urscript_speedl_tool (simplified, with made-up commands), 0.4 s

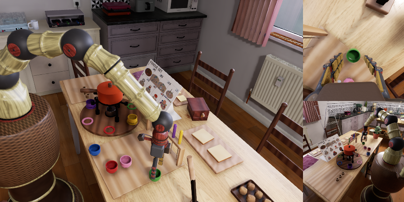R 83 847 680, -1 100 0, -27 0 -96, 74. Base. Camera 927, 4 57 82, 100 -7 0

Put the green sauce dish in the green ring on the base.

speedl(in_tool([0.004, -0.004, 0.067, 0.00, 0.02, 0.02]), a=5)
rq_move(112)
set_base([0.000, 0.000, 0.000])
